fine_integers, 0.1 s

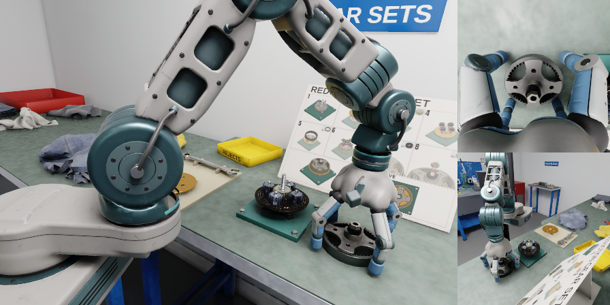R 263 -511 20, 0 0 -100, 93 36 0, 129, tips 0 -74 157, 74 0 158, 0 74 158, -74 0 158. Base. Camera -241 -349 371, 92 17 -36, 20 -98 4
26294,-51064,1998,-17828,-25861,-20,12862,0,-7375,15741,7357,0,15792,0,7387,15763,-7387,0,15762,0,0,0

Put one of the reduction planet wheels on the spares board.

26292,-51077,3683,-17803,-25877,-25,12810,0,-7425,15747,7450,0,15785,0,7363,15764,-7363,0,15763,-4,0,6
